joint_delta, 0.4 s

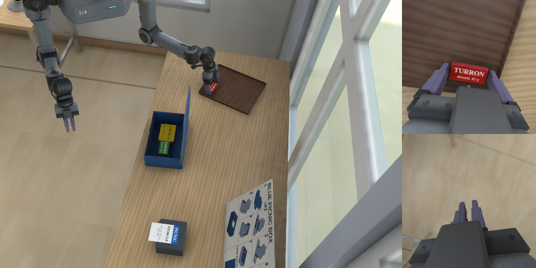R joints -4 6 -1 120 -13 -95 16, 457 -262 912, 36 -11 -93, -4 -99 10, 15. L joints -7 -4 32 108 26 -87 -17, 336 486 802, 16 14 -98, 66 -75 0, 85. Torso joints 475. Base. Camera 1577 -118 2324, -52 23 -82, 35 94 4

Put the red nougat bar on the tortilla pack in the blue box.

L497503496499500500501496 B500500500
